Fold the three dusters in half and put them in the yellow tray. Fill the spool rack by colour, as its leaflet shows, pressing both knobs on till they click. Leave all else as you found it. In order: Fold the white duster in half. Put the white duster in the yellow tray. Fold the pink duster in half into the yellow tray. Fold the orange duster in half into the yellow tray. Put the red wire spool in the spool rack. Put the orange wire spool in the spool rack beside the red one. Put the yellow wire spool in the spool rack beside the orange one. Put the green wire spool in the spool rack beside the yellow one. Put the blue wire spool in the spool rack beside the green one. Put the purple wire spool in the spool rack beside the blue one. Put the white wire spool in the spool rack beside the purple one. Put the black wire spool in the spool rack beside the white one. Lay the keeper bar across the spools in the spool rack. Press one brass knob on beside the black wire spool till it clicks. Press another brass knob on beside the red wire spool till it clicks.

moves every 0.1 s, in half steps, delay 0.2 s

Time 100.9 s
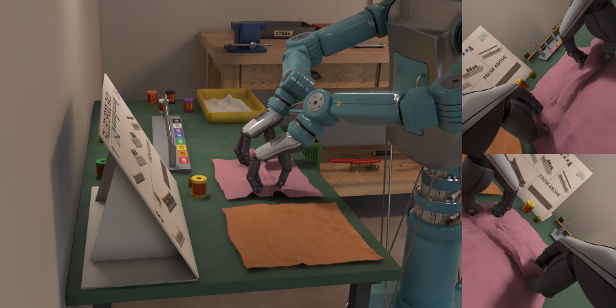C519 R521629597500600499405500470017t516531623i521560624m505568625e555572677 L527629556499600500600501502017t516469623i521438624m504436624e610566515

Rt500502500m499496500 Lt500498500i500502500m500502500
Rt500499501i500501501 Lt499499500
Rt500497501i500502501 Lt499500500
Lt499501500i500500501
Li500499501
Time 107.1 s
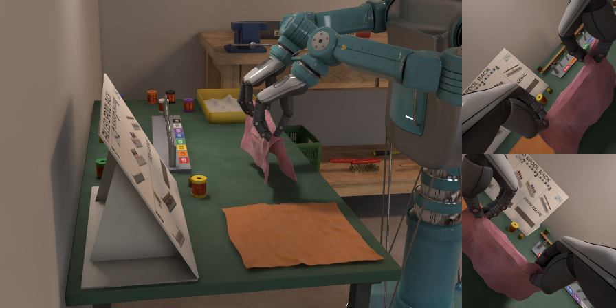C519 R521595597500600500405500470002t516539622i521554624m504558624e550554677 L528595556500600499600500502000t517461623i521446625m504445625e610552512

R500468500498500501500 L500468500501500502500e501482497
R500478500 L500478500
R500490500 L500490500
hold
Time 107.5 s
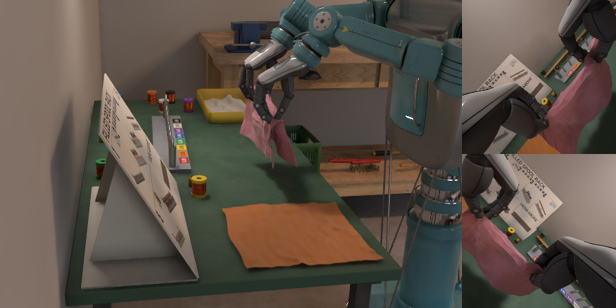C519 R521586597500600500405500470002t516539622i521554624m504558624e550550677 L528586556500600500600500502000t517461623i521446625m504445625e609548512

hold
L500500500
hold
hold
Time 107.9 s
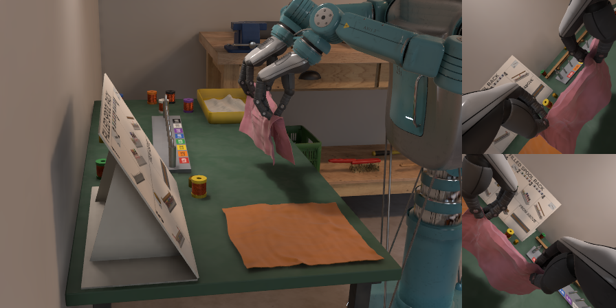C519 R521585597500600500405500470002t515539622i521554624m504558624e550550677 L528585556500600500600500502000t517461623i521446625m504445625e609548512

hold
hold
B500497500
B500489500
